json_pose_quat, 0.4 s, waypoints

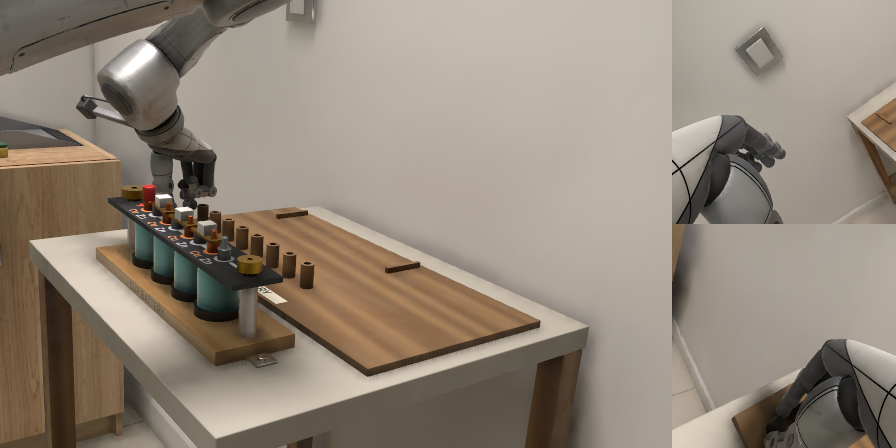R 574 121 28, 3 2 -100, 87 49 3, 7, tips 16 35 134, 17 68 135, 6 47 80, -11 43 71. L 539 342 305, 0 0 -100, -100 0 0, 104, tips 9 10 133, 25 -112 135, 6 -113 135, -11 -113 131. Base. Camera 111 -868 343, 58 76 -28, 81 -59 7
{"right": {"position": [0.574, 0.121, 0.028], "rotation": [0.009, 0.505, 0.863, 0.014], "gripper": 0.007, "thumb": [0.016, 0.035, 0.134], "index": [0.017, 0.068, 0.135], "middle": [0.006, 0.047, 0.080], "ring": [-0.011, 0.043, 0.071]}, "left": {"position": [0.539, 0.342, 0.305], "rotation": [0.001, 0.707, -0.707, 0.000], "gripper": 0.104, "thumb": [0.009, 0.010, 0.133], "index": [0.025, -0.112, 0.135], "middle": [0.006, -0.113, 0.135], "ring": [-0.011, -0.113, 0.131]}, "base": [0.000, 0.000, 0.000]}

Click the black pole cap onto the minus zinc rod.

{"right": {"gripper": 0.001, "thumb": [0.016, 0.040, 0.134], "index": [0.017, 0.064, 0.135], "ring": [-0.011, 0.043, 0.072]}, "left": {"position": [0.540, 0.343, 0.305]}}
